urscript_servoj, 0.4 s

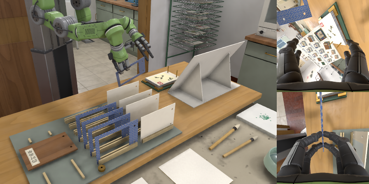R joints 12 -20 84 38 79 -141 84, 478 -179 158, -4 41 -91, 82 -50 -27, 0, tips 18 -7 146, 18 6 147, -18 7 146, -18 -6 146. L joints 0 -30 27 111 46 -66 -51, 513 101 159, 75 -39 -53, -11 72 -68, 126, tips 19 74 147, 18 -74 147, -18 -74 146, -18 74 147. Torso joints 815. Base. Camera 979 -1183 651, -33 81 -49, 92 39 2
servoj([0.2049, -0.3415, 1.4724, 0.6699, 1.3807, -2.4546, 1.4616]) # right
rq_move(255) # right
set_thumb([0.018, -0.007, 0.146]) # right
set_index([0.018, 0.006, 0.147]) # right
set_middle([-0.018, 0.007, 0.146]) # right
set_ring([-0.018, -0.006, 0.146]) # right
servoj([0.0082, -0.5307, 0.4747, 1.9339, 0.8112, -1.1582, -0.8838]) # left
rq_move(0) # left
set_thumb([0.019, 0.074, 0.147]) # left
set_index([0.018, -0.074, 0.147]) # left
set_middle([-0.018, -0.074, 0.146]) # left
set_ring([-0.018, 0.074, 0.147]) # left
set_torso([0.815])
set_base([0.000, 0.000, 0.0000])

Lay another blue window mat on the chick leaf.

servoj([0.0354, -0.2876, 1.3613, 0.6407, 1.4396, -2.2048, 1.5165]) # right
set_thumb([0.018, 0.010, 0.137]) # right
set_index([0.018, -0.018, 0.132]) # right
set_middle([-0.018, -0.015, 0.133]) # right
set_ring([-0.018, 0.019, 0.132]) # right
servoj([0.0087, -0.5408, 0.4900, 1.9265, 0.8130, -1.1566, -0.8848]) # left
rq_move(1) # left
set_thumb([0.019, 0.073, 0.148]) # left
set_base([0.000, 0.000, -0.0002])
